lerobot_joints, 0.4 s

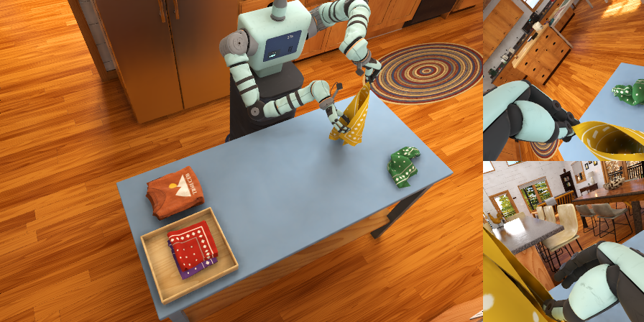R joints 53 8 -40 99 13 -98 157, 584 48 1082, 67 62 -41, 68 -74 0, 25, tips 13 20 104, 18 58 105, 3 59 105. L joints 137 25 -115 54 164 -143 171, 544 105 1272, 3 11 -99, -21 -97 -11, 0, tips 12 -40 104, 20 -41 105, 4 -37 104. Torso joints 281. Base. Camera 1170 -771 2098, -50 27 -82, 44 90 3
{"right_j1.pos": 53.1, "right_j2.pos": 8.3, "right_j3.pos": -39.9, "right_j4.pos": 99.2, "right_j5.pos": 13.4, "right_j6.pos": -97.9, "right_j7.pos": 157.0, "right_grip.pos": 32, "right_thumb_x.pos": 12.7, "right_thumb_y.pos": 20.5, "right_thumb_z.pos": 104.1, "right_index_x.pos": 18.0, "right_index_y.pos": 58.1, "right_index_z.pos": 105.2, "right_middle_x.pos": 3.5, "right_middle_y.pos": 58.9, "right_middle_z.pos": 105.2, "left_j1.pos": 137.0, "left_j2.pos": 25.1, "left_j3.pos": -115.4, "left_j4.pos": 54.4, "left_j5.pos": 163.9, "left_j6.pos": -143.3, "left_j7.pos": 171.4, "left_grip.pos": 0, "left_thumb_x.pos": 12.4, "left_thumb_y.pos": -40.1, "left_thumb_z.pos": 104.0, "left_index_x.pos": 20.4, "left_index_y.pos": -41.1, "left_index_z.pos": 105.3, "left_middle_x.pos": 3.8, "left_middle_y.pos": -37.5, "left_middle_z.pos": 104.1, "t1.pos": 280.5, "forward.pos": 0.0, "left.pos": 0.0, "turn_left.pos": 0.0}

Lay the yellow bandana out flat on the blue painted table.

{"right_j1.pos": 52.9, "right_j2.pos": 9.5, "right_j3.pos": -41.7, "right_j4.pos": 98.7, "right_j5.pos": 13.0, "right_j6.pos": -96.4, "right_j7.pos": 158.5, "right_grip.pos": 32, "right_thumb_x.pos": 12.7, "right_thumb_y.pos": 20.4, "right_thumb_z.pos": 104.1, "right_index_x.pos": 17.9, "right_index_y.pos": 58.3, "right_index_z.pos": 105.2, "right_middle_x.pos": 3.5, "right_middle_y.pos": 58.7, "right_middle_z.pos": 104.4, "left_j1.pos": 137.0, "left_j2.pos": 25.1, "left_j3.pos": -115.4, "left_j4.pos": 54.4, "left_j5.pos": 163.9, "left_j6.pos": -143.3, "left_j7.pos": 171.4, "left_grip.pos": 0, "left_thumb_x.pos": 14.5, "left_thumb_y.pos": -56.6, "left_thumb_z.pos": 96.6, "left_index_x.pos": 16.2, "left_index_y.pos": -29.2, "left_index_z.pos": 99.7, "left_middle_x.pos": 4.2, "left_middle_y.pos": -34.0, "left_middle_z.pos": 101.6, "t1.pos": 280.3, "forward.pos": 0.0, "left.pos": 0.2, "turn_left.pos": 0.0}
